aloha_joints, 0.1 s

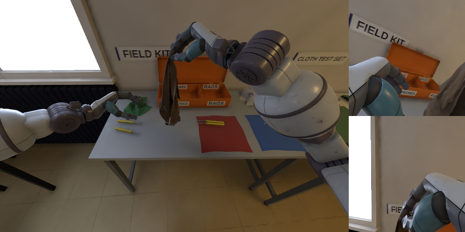R joints 72 41 -34 135 36 -60 72, 643 -1 1290, 38 72 -58, 82 3 57, 0, tips 21 55 150, 31 68 154, 5 67 153. L joints 92 79 -89 124 73 -4 66, 630 183 1061, 8 -87 -49, -99 0 -17, 70, tips 22 -13 153, 30 -103 154, 6 -103 154. Torso joints 481. Base. Head 0 45. Camera 196 0 1447, 71 0 -71, 0 -100 0
[1.612, 1.371, -1.546, 2.159, 1.280, -0.068, 1.151, 0.59, 0.022, -0.013, 0.153, 0.030, -0.103, 0.154, 0.006, -0.103, 0.154, 1.263, 0.709, -0.589, 2.360, 0.628, -1.044, 1.256, 0.00, 0.021, 0.055, 0.150, 0.031, 0.068, 0.154, 0.005, 0.067, 0.153, 0.481, 0.000, 0.000, 0.000, 0.001, 0.786]

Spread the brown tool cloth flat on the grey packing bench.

[1.637, 1.371, -1.573, 2.155, 1.314, -0.062, 1.120, 0.59, 0.022, -0.012, 0.153, 0.030, -0.103, 0.154, 0.006, -0.103, 0.154, 1.271, 0.747, -0.587, 2.322, 0.761, -0.948, 1.177, 0.00, 0.025, 0.074, 0.142, 0.030, 0.054, 0.147, 0.006, 0.061, 0.150, 0.481, 0.000, 0.000, 0.000, 0.001, 0.786]
